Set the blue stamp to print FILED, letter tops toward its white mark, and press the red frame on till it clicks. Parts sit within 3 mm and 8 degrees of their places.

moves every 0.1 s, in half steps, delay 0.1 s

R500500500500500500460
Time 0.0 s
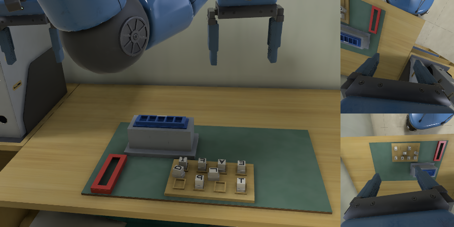C528 R529559412500600500400500499094e481526353 L424566441500600500400500500094e382514374

R490506501500502500460
R473518501500506500460
R450536503500512500500
R430554504500518500460
R420572505500520500460 L498498499
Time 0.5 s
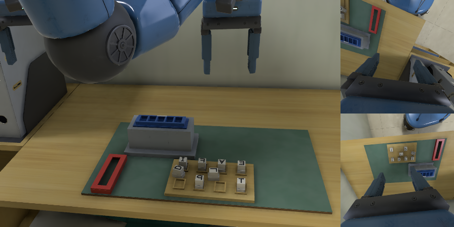C528 R522566412500600500400500506063e477527351 L424566441500600500400500500094e382514374

R418586504500522500470
R427596505502524501500
R440606504502526501500
R457610503500526500500
R472606503500524500500
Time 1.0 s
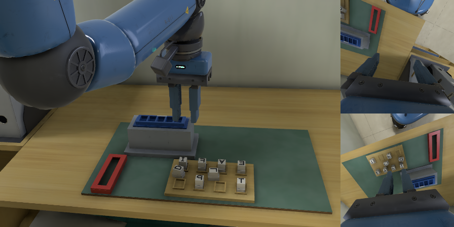C528 R502592413500600499404500529025e467530342 L424566441500600500400500500094e382514374

R482592502502522501500
R490576501502520501500
R497556501502514501500
R498538499501506498500
R501520498501502498500
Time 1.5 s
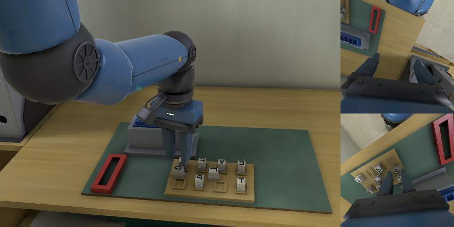C528 R498614413499600500411500545025e467530344 L424566441500600500400500500094e382514374

R500506500
R500500500
hold
hold
R500504500
R500512500500498500500
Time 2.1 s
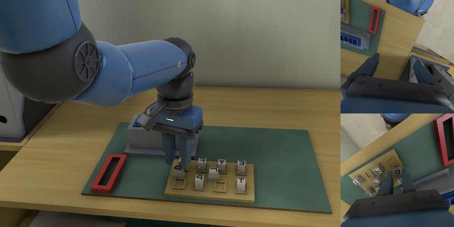C528 R498616413500600500411500546025e468530344 L424566441500600500400500500094e382514374

R500516500
R498518499
R498516499
R500512500
R500508500
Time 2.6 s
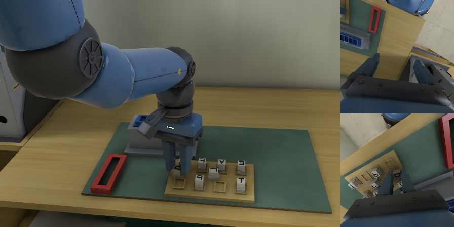C528 R498620413500600500411500545025e468530346 L424566441500600500400500500094e382514374

hold
hold
R500498500500500500487
hold
hold
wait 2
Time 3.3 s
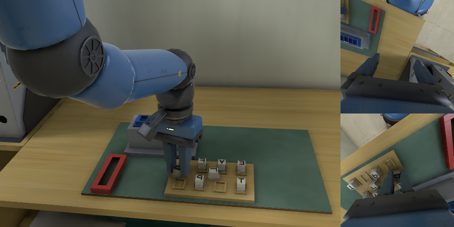C528 R498621413500600500411500545017e469529347 L424566441500600500400500500094e382514374

hold
R500500500500500500495
R500488500
R500472500500498500500
R496456507502486501500
R488446518502470501500
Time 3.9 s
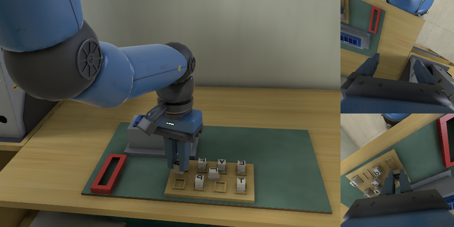C528 R498617413500600500410500543017e468530345 L424566441500600500400500500094e382514374

R481446533503446502500
R476452544505424503500
R473460552507412504500
R471468555506406506500
R468476556506402506500
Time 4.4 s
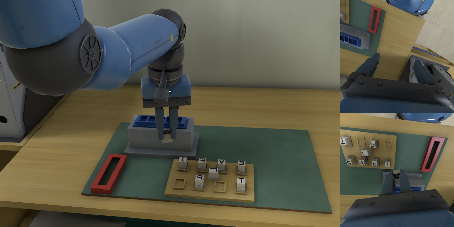C528 R492604424496600504402496479017e468529348 L424566441500600500400500500094e382514374

R467480557504402508500
R467484557502404508500
R465486556500404507500
R467492553501416506500
R472500549501434506500
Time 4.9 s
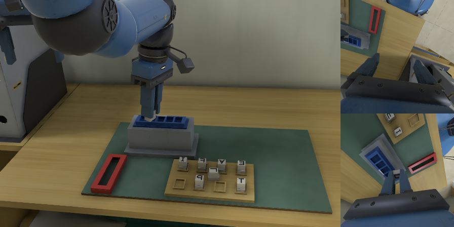C528 R482599440488599497458492410017e470524364 L424566441500600500400500500094e382514374

R479508536499456504500
R490512519499478502500
R496510507
R499504502
hold
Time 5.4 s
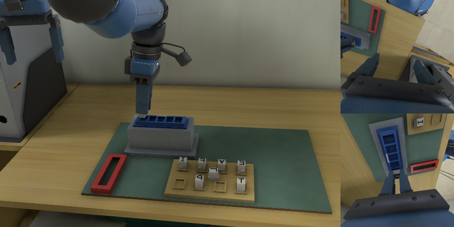C528 R478602447486599493485491402017e471517377 L424566441500600500400500500094e382514374

hold
hold
R500506500
R500510500
R500508500
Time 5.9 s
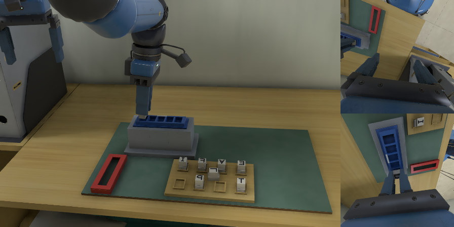C528 R478603447486599493485491402017e471517377 L424566441500600500400500500094e382514374

hold
R502502501
R505502503501500498500
R503504502504500493500
R498506499507500486500
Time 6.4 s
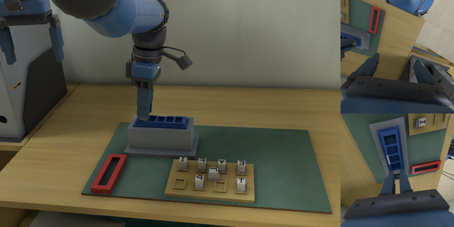C528 R479604447487599493485491402017e471516378 L424566441500600500400500500094e382514374

R498510499509500482500
R498510499508500484500
R498506499505500489500
hold
hold
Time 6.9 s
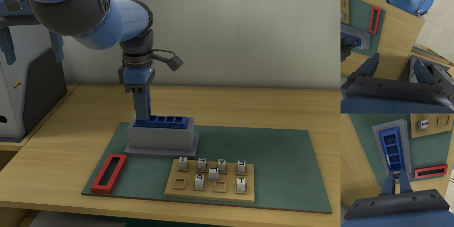C528 R478606447501600501484501401017e467520373 L424566441500600500400500500094e382514374

hold
R501502498499500502510
R501502498499500502508
hold
hold
hold
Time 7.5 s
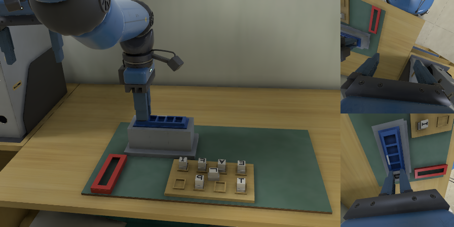C528 R479606447500600500484500401017e467520373 L424566441500600500400500500094e382514374

hold
R498488499
R498472499
R517468489
R549476470
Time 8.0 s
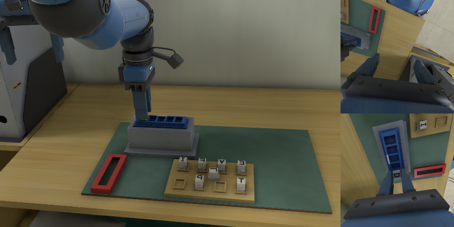C528 R479603447500600500484500401025e467521372 L424566441500600500400500500094e382514374

R574492453
R591504445
R596512441
R597518440
R595522443
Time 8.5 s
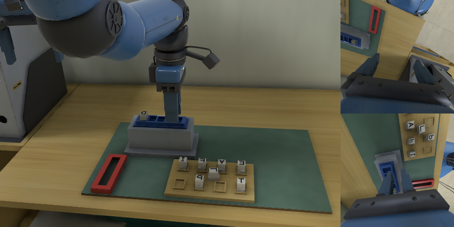C528 R499601435499600500484500401025e473525362 L424566441500600500400500500094e382514374

R593526442
R589528446
R581528450
R568528459
R554528469
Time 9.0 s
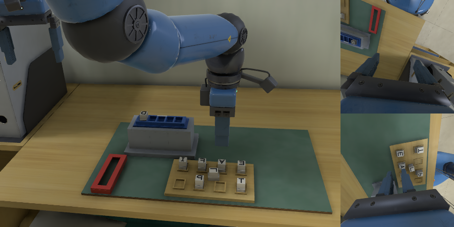C528 R524609420499600500484500401025e481524358 L424566441500600500400500500094e382514374

R536526478
R518524488
R505516496
R501506498
hold
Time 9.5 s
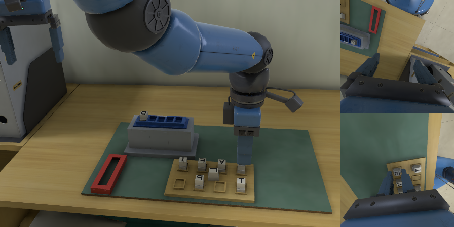C528 R533616415499600500484500401025e487522360 L424566441500600500400500500094e382514374

hold
R499506502500502500500
R501514503501502498500
R501518503
R500518500
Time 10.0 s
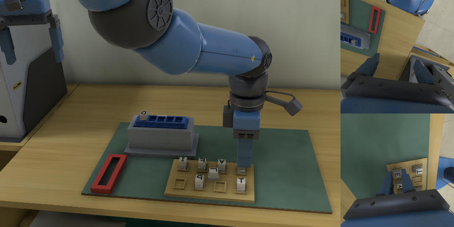C528 R533618415500600500483500401025e488522361 L424566441500600500400500500094e382514374

R498514499
R500510500
hold
hold
hold
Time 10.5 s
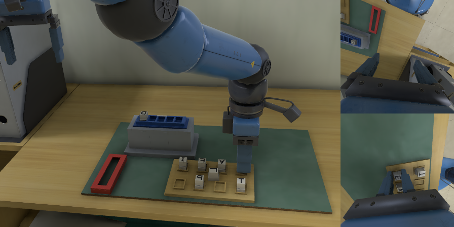C528 R533621415500600500483500401025e489520363 L424566441500600500400500500094e382514374

R498500499500500500487
hold
R500500500
hold
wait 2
R500488500
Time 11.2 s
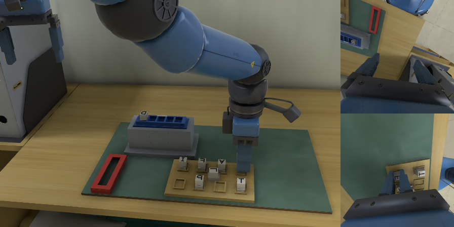C528 R533621415500600500483500401017e489520363 L424566441500600500400500500094e382514374

R496470502
R481450511499500502500
R456434526499500504500
R431434543498500506500
R412444557494500508500
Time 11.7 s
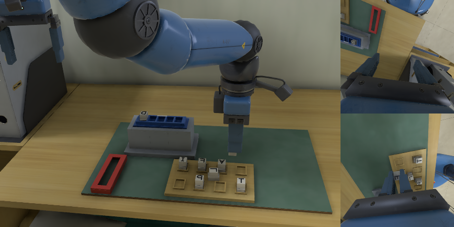C528 R527609420499600500483500401017e484524359 L424566441500600500400500500094e382514374

R401458566494500508500
R399468570496500509500
R398476567496500509500
R403484563496500509500
R414494554496498509500
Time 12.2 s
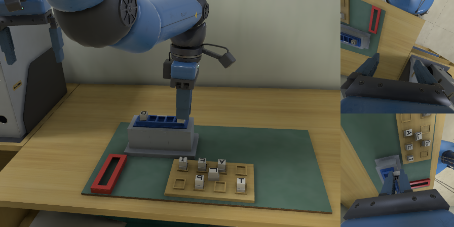C528 R499599437492600496484494402017e476522366 L424566441500600500400500500094e382514374

R430500545497500508500
R452508533499500504500
R473516518501500503500
R488516507
hold
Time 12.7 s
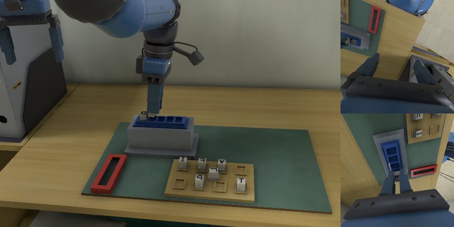C528 R485601446487599493484491402017e473517376 L424566441500600500400500500094e382514374

hold
hold
hold
R500504500
R500508500
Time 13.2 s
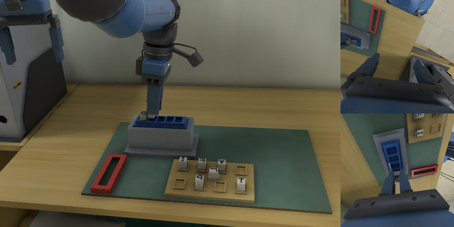C528 R485602446487599494484492402017e473517377 L424566441500600500400500500094e382514374

R500508500
R500506500
R502502501
R503500502
R503502502504500493500
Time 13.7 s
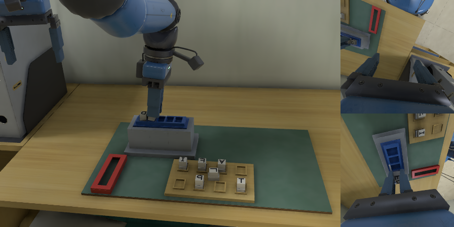C528 R485604446487599494484492402017e474516378 L424566441500600500400500500094e382514374

R500506500507500486500
R498510499509500482500
R498510499508500484500
R498506499504500491500
hold
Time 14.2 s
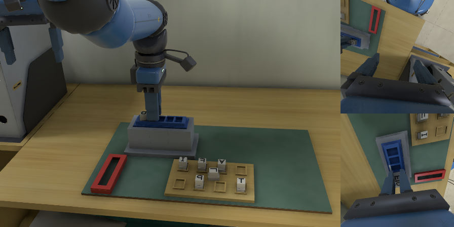C528 R485606446499600500484500401017e470520373 L424566441500600500400500500094e382514374

R501500498
hold
R500500500500500500510
R500500500500500500508
hold
hold
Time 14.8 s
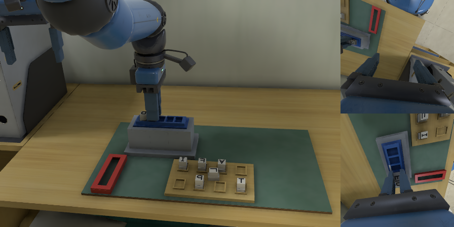C528 R485606446499600500484500401017e470520372 L424566441500600500400500500094e382514374

hold
hold
R500496500
R501482498
R504468493500502500500
R522470474500510500500
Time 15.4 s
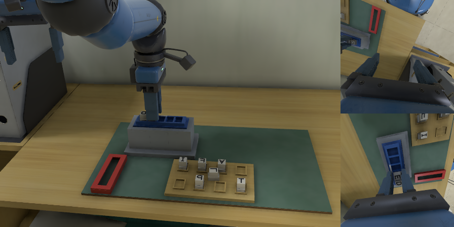C528 R485604446499600500484500401025e470521372 L424566441500600500400500500094e382514374

R543482449500524500500
R559500429500548500500
R570514419500572500500
R571526418498590499500
R569532421498598499500
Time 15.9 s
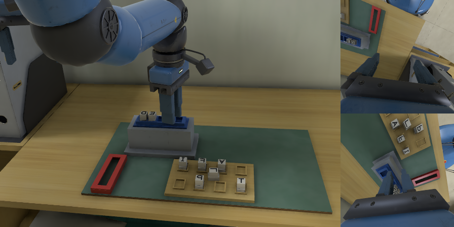C528 R498601432499600501450500413025e471526358 L424566441500600500400500500094e382514374

R562534428500600500500
R554534437500598500500
R542534451498584499500
R530534465498566499500
R519530479498540499500
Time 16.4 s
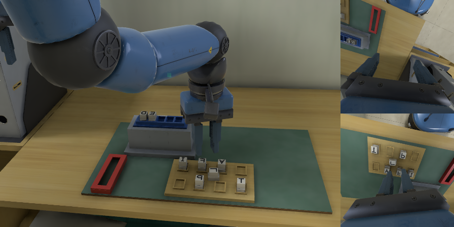C528 R514611414499600501401500486025e473528349 L424566441500600500400500500094e382514374

R508522491500518500500
R501512498500506500500
hold
hold
hold
